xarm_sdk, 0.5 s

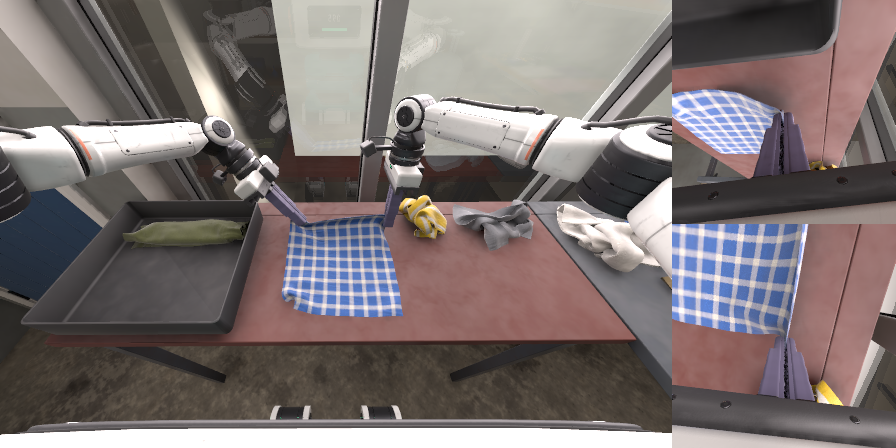R 539 -137 842, -16 5 -99, 99 1 -16, 2. L 540 93 848, -15 -58 -80, 99 -5 -15, 2. Base. Head 0 49. Camera 148 0 1277, 66 0 -75, 0 -100 0
right.set_servo_cartesian([539.4, -137.3, 842.0, -170.6, -2.9, 90.3])
right.set_gripper_position(13)
left.set_servo_cartesian([540.4, 93.0, 847.9, -169.5, 35.7, 93.5])
left.set_gripper_position(13)
base.move(0.0, 0.0, 0.0)
head.move(-0.1, 48.8)

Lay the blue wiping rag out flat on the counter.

right.set_servo_cartesian([564.7, -140.4, 831.6, -170.1, -2.9, 89.8])
right.set_gripper_position(0)
left.set_servo_cartesian([564.0, 94.6, 838.0, -168.7, 34.3, 93.8])
left.set_gripper_position(0)
base.move(0.1, 0.0, 0.0)
